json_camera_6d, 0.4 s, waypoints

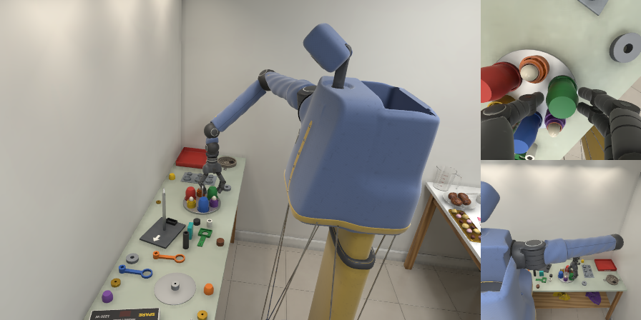R -166 176 2110, -3 94 34, 93 -9 35, 61, tips 0 -42 176, 15 41 178, -15 41 178. Base. Camera 1979, 8 -89 -46
{"arm": {"position": [-0.166, 0.176, 2.110], "rotation": [-0.357, -0.332, 0.873, 0.933, -0.094, 0.346], "gripper": 0.061, "thumb": [0.000, -0.042, 0.176], "index": [0.015, 0.041, 0.178], "middle": [-0.015, 0.041, 0.178]}, "base": [0.000, 0.000, 0.000]}

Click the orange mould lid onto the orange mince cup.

{"arm": {"position": [-0.163, 0.155, 2.097], "rotation": [-0.355, -0.332, 0.874, 0.934, -0.092, 0.345], "gripper": 0.061, "thumb": [0.000, -0.042, 0.176], "index": [0.015, 0.040, 0.178], "middle": [-0.015, 0.041, 0.178]}, "base": [0.000, 0.001, 0.000]}
